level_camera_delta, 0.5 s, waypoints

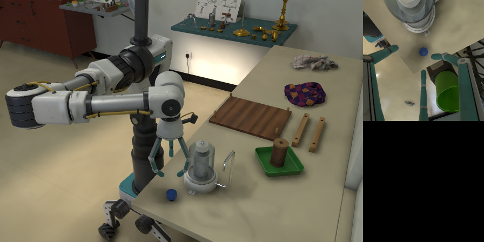R -32 675 745, 0 100 0, 0 0 -100, 79, tips 0 -78 200, 26 15 200, -25 15 199. Camera 806, 0 55 84, 100 0 0

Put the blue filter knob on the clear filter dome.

R500576500500500500487t500522500i499500500m500500500
